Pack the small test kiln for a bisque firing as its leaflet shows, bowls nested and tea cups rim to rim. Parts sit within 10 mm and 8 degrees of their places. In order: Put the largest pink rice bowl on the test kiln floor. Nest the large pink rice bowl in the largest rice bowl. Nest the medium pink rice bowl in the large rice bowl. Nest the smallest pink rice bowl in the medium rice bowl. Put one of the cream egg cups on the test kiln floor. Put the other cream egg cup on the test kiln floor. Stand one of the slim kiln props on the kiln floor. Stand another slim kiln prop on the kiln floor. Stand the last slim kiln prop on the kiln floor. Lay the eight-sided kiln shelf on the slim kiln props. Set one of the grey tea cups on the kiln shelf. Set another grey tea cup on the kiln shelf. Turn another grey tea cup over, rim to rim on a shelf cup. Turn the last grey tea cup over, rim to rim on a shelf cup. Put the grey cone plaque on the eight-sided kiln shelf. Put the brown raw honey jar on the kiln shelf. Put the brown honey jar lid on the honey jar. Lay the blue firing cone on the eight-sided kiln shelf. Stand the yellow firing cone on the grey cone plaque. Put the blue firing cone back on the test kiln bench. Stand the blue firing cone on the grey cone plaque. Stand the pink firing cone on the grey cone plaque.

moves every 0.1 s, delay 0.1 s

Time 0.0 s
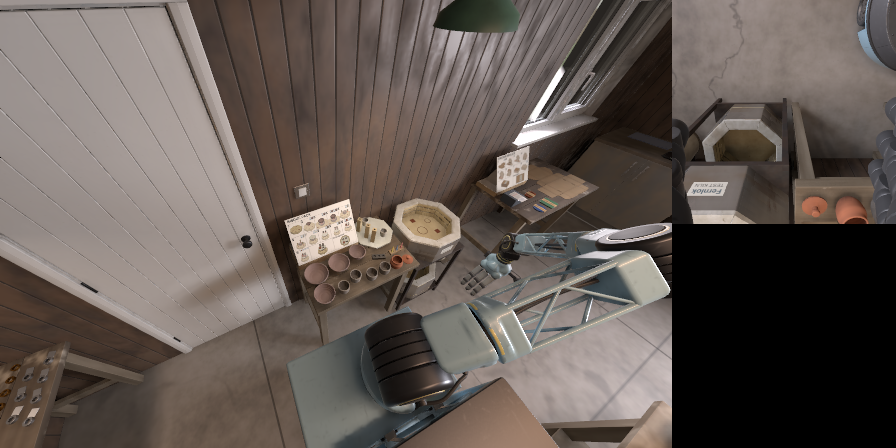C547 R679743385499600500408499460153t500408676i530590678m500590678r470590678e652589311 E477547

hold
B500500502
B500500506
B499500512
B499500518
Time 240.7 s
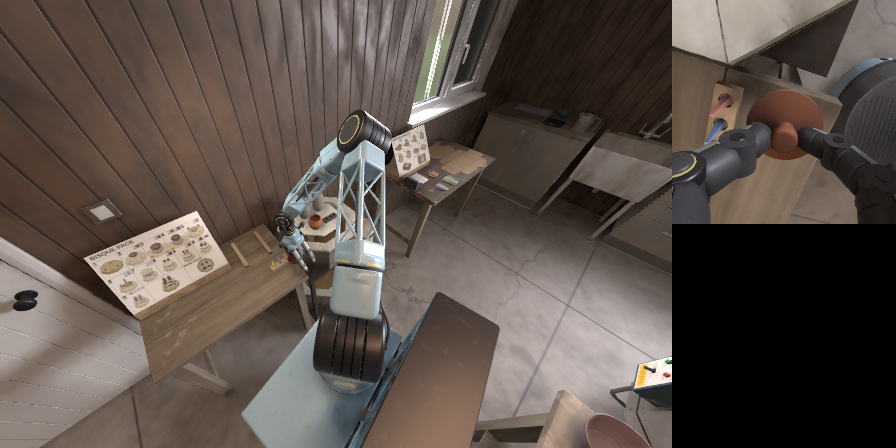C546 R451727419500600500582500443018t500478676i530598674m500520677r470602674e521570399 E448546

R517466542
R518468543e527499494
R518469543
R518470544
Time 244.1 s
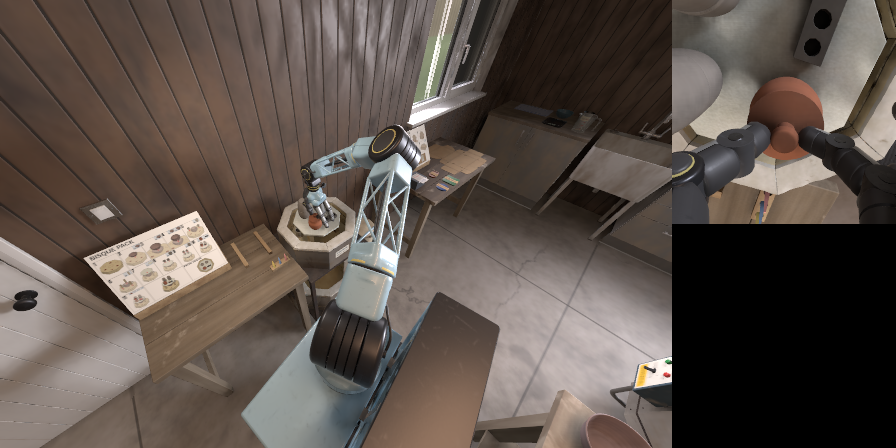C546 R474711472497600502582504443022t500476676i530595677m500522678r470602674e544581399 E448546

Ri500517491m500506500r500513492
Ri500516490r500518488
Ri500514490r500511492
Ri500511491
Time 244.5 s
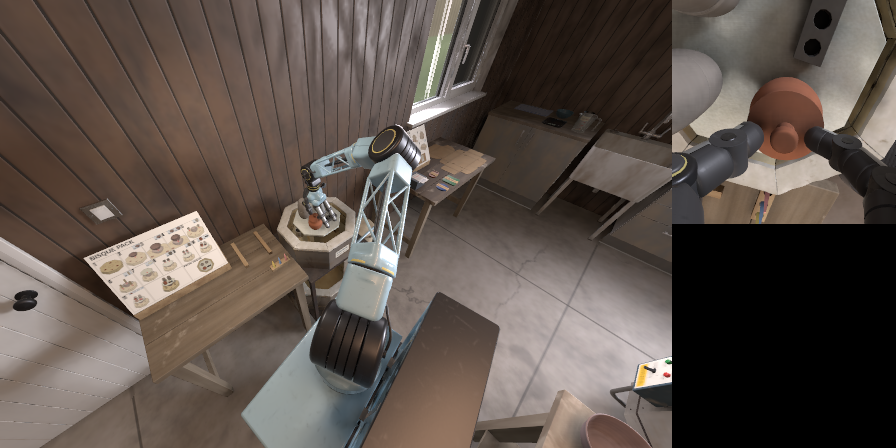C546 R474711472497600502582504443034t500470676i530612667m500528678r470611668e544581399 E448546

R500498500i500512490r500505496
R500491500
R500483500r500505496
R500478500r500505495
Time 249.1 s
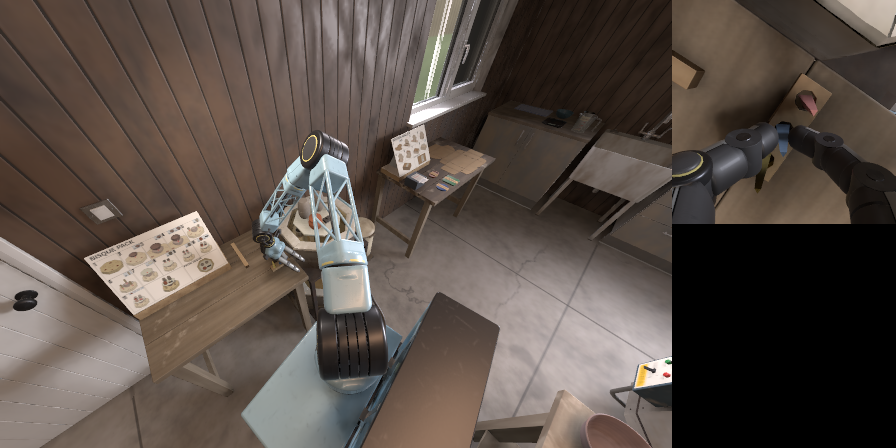C546 R427746422506599516594500467007t500483676i530625657m500513679r470624657e493586405 E448546

Ri500496503r500497502
Ri500494505r500496503
R500499500m500498499r500496503
R500491500i500496504r500495504
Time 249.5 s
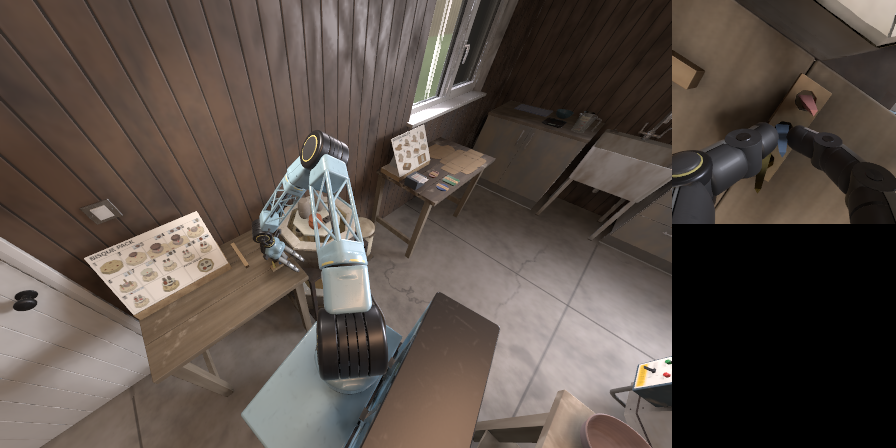C546 R427746422506599516594500467006t500483675i530621659m500512678r470621660e493586405 E448546

R500481500i500496503
R501467501
R504456503
R508448507
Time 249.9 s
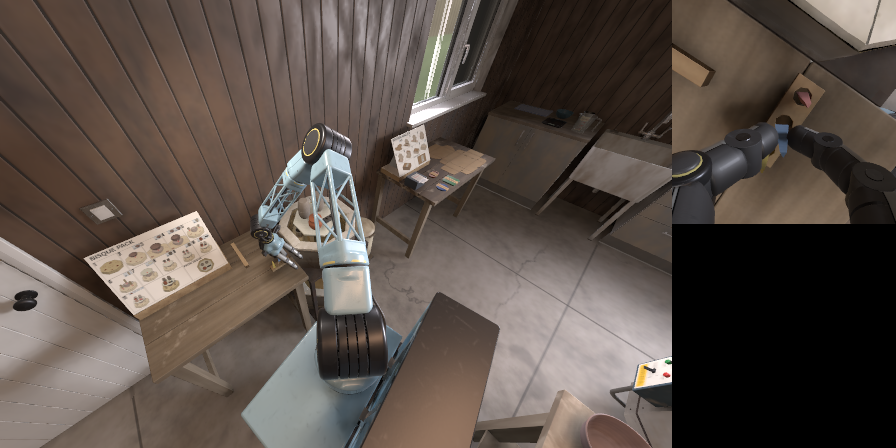C546 R428737422506599516594500467006t500483675i530616664m500512678r470617663e495580403 E448546

R511445510500500500500e527464484
R516447516e531468484
R521450520e533472484
R526455525
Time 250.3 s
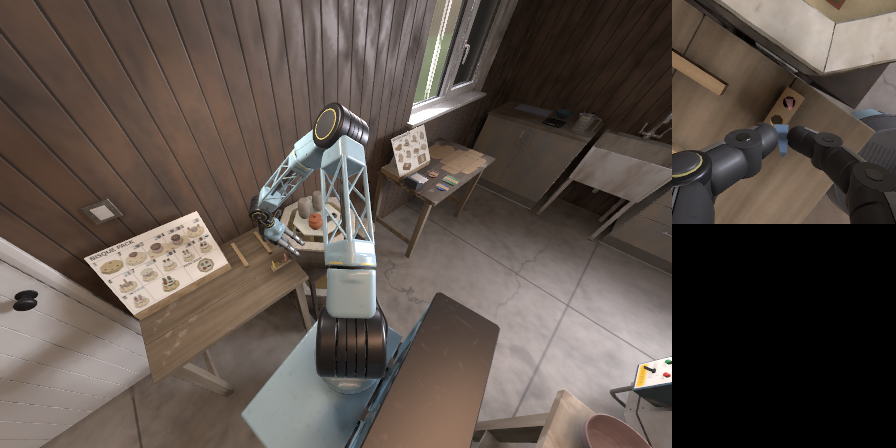C546 R433715427506598517594500467006t500483675i530616664m500512678r470617664e505565397 E448546

R530459529
R533466533
R536471536
R538476538
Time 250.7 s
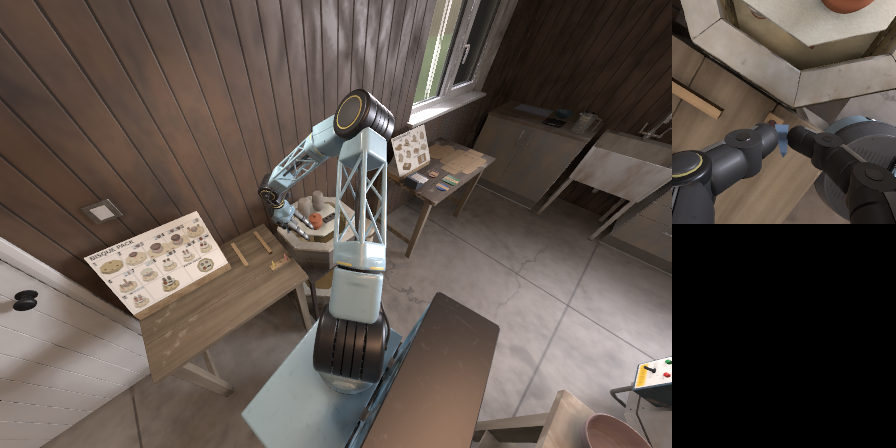C546 R445699439505599516594500467006t500483675i530616664m500512678r470617664e519556391 E448546

R540480538
R541485539500499499500
R541488540
R541491540e528512501
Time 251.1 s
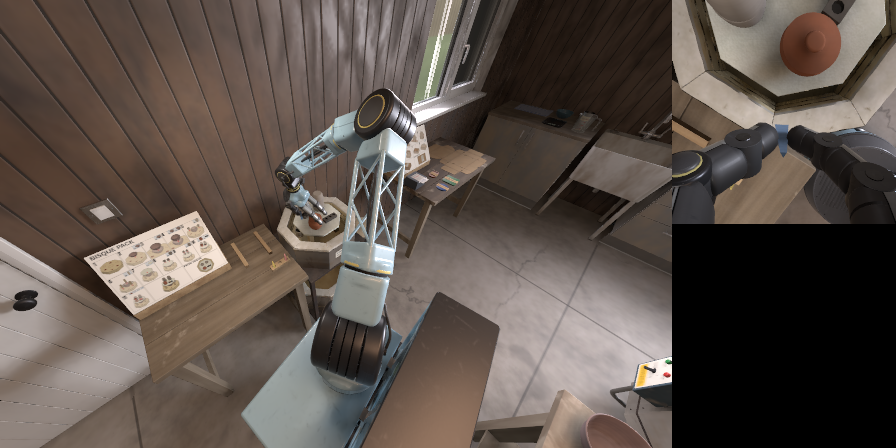C546 R461691455506599516595500468006t500483675i530616664m500512678r470617664e532556388 E448546

R541494540e527514502
R542498541
R541502541
R541509540
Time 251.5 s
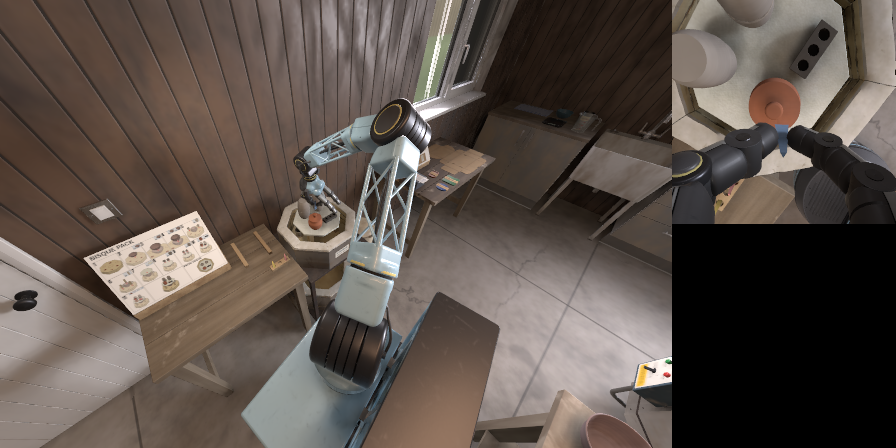C546 R478689472506599515595500468006t500483675i530616664m500512678r470617664e542561389 E448546

R539517537
R535528534
R529537529
R521545521
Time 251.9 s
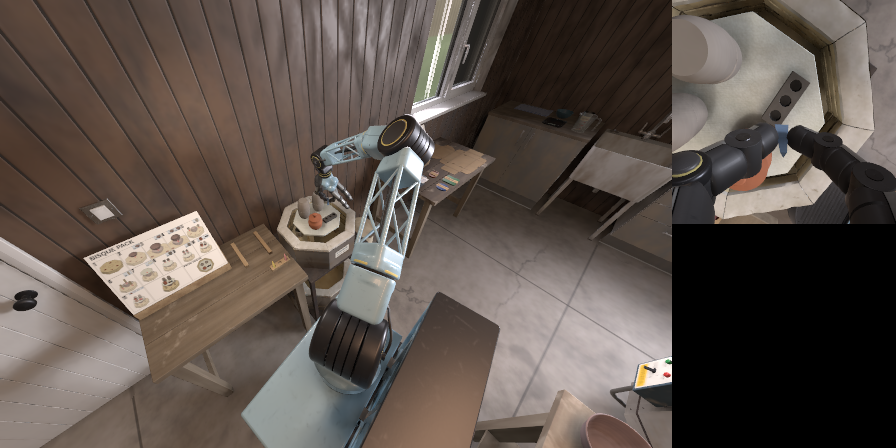C546 R493698487506599515595500468006t500483675i530616664m500512678r470617664e549572393 E448546

R513546513
R506539506
R502528502
R500515499
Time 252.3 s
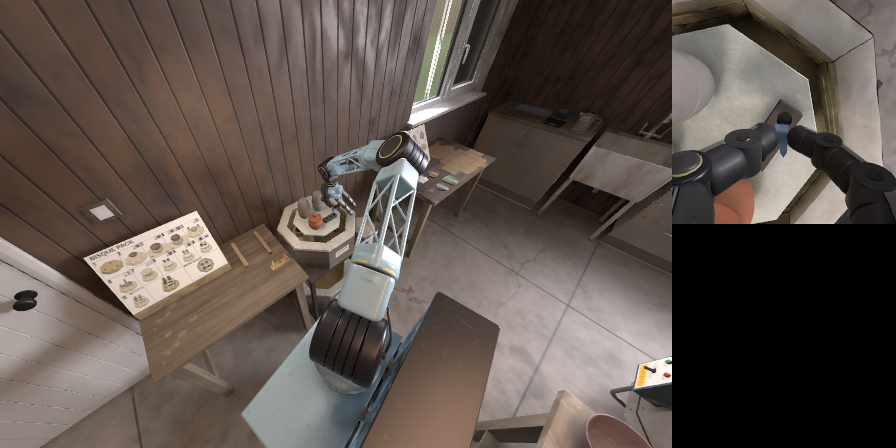C546 R498715492506599515595500468006t500483675i530616664m500512678r470617664e550585399 E448546

R499505499
hold
hold
hold
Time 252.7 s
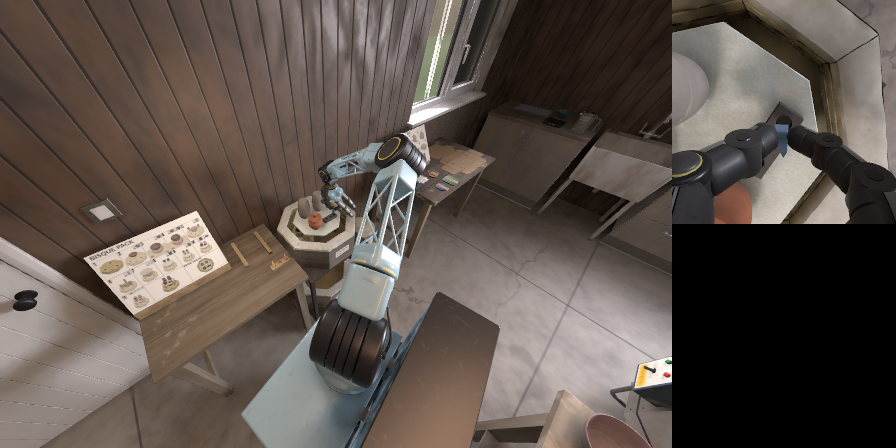C546 R499717492506599516595500468006t500483675i530616664m500512678r470617664e550587400 E448546

R501502502499501499500
R501504504498501499500
R500506503498501499500
R501504501
R501501499
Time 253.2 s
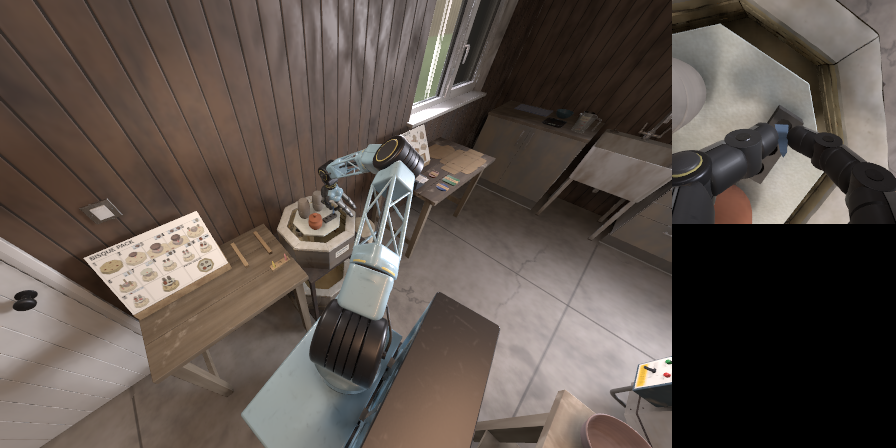C546 R499719493507599514594498467006t500483675i530616664m500512678r470617664e548589401 E448546

hold
R500500500
hold
hold
R500501499
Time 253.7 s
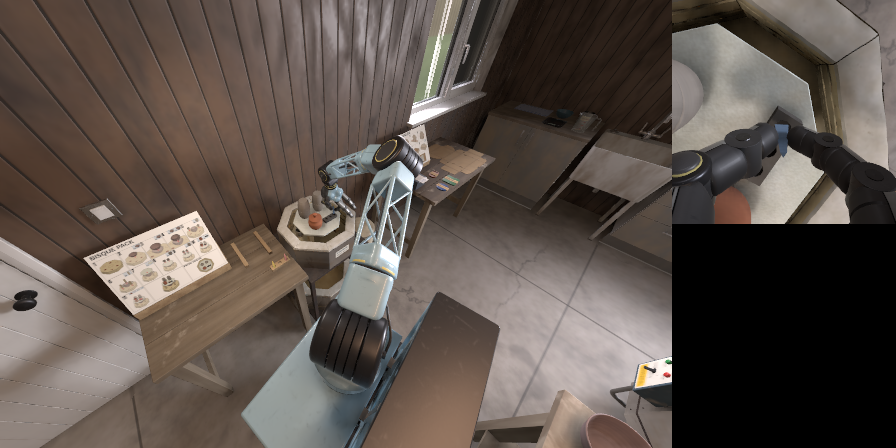C546 R499719493507599514594498467006t500483675i530616664m500512678r470617664e548589401 E448546

R500502499
R499504499500501500500
R499505498
R500507499
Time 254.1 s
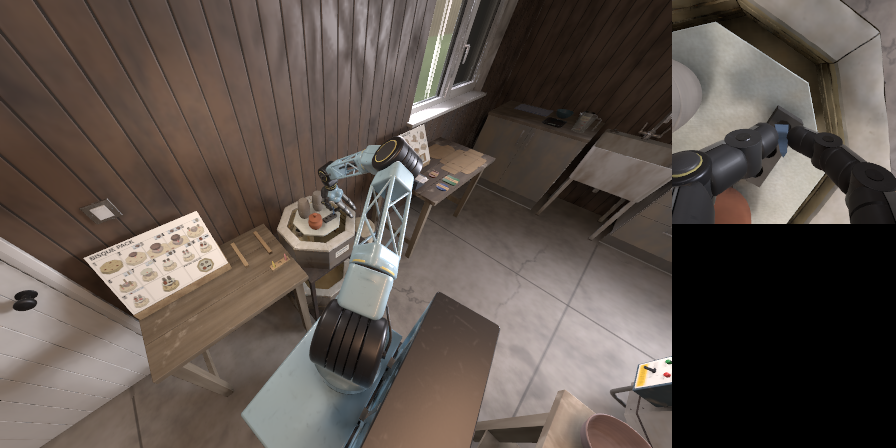C546 R499720492507599514594498466006t500483675i530616664m500512678r470617664e548590401 E448546

R501507500
R500507500
R499506500
hold
